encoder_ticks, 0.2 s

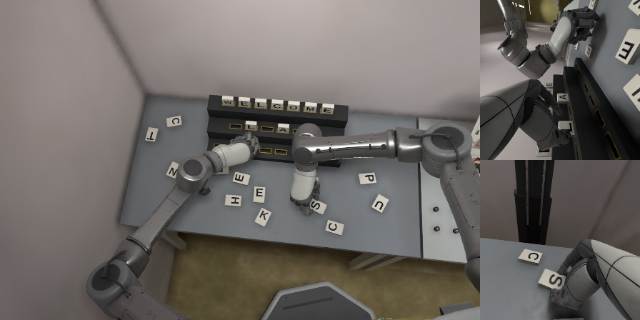R joints 69 26 -84 86 116 -79 -69, 469 -28 868, -22 -28 -93, -78 62 0, 16, tips 15 28 134, 17 73 135, 6 47 77, -11 44 69. L joints 40 54 -63 89 -32 18 37, 682 139 965, 73 -30 -61, 21 95 -22, 18, tips 15 -26 134, 17 -75 135, 7 -47 74, -11 -45 65. Torso joints 813. Base. Camera 198 185 2088, 35 -1 -94, -19 -98 -6
2839,2343,1088,3024,3370,1147,1259,16,15,28,134,17,73,135,6,47,77,-11,44,69,2508,2668,1328,3060,1680,2250,2465,18,15,-26,134,17,-75,135,7,-47,74,-11,-45,65,813,0,0,2048

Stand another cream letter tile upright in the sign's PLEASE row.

2852,2418,1088,3161,3294,1258,1351,1,15,36,132,18,65,133,6,47,74,-11,44,66,2572,2733,1240,3072,1759,2284,2649,20,15,-25,134,17,-75,135,7,-47,78,-11,-44,70,813,0,0,2048
